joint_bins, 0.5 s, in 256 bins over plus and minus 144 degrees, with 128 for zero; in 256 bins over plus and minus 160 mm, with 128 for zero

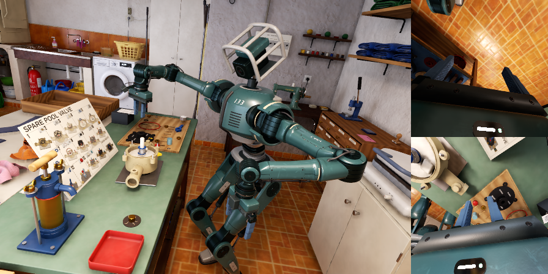R joints 109 47 -96 95 -80 99 15, 481 -247 1036, 2 -8 -100, 54 -84 7, 35. L joints 100 100 -115 129 -101 79 -149, 281 403 853, 0 0 -100, 0 100 0, 110. Torso joints 359. Base. Camera 737 931 1437, -44 -81 -38, -90 43 12

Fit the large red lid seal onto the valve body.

129 144 127 131 125 129 116 63 128 128 128 128 128 128 128 255 128 128 128 128
